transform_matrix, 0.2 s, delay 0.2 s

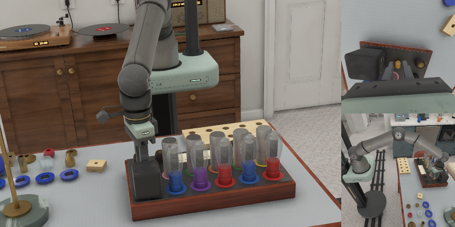R 707 -138 91, 0 0 -100, -98 -22 0, 25. Base. Camera 1767 -186 675, -91 11 -39, 15 99 -7
matrix: 0.219 -0.976 0.002 0.707 -0.976 -0.219 -0.001 -0.138 0.002 -0.002 -1.000 0.091; gripper: 0.025
base: 0.000 0.000 0.000

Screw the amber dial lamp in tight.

matrix: 0.880 -0.475 -0.005 0.707 -0.475 -0.880 -0.001 -0.139 -0.004 0.003 -1.000 0.091
